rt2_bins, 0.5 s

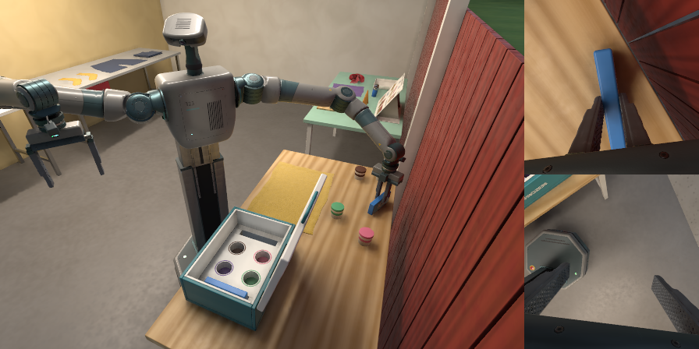R 329 -480 457, 0 0 -100, 0 -100 0, 128. L 527 702 58, 1 0 -100, 97 26 1, 25. Base. Camera 1242 -291 974, -73 36 -58, 45 89 -1

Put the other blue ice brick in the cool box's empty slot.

0 128 128 128 128 128 128 0 127 123 188 128 128 126 255 128 128 128
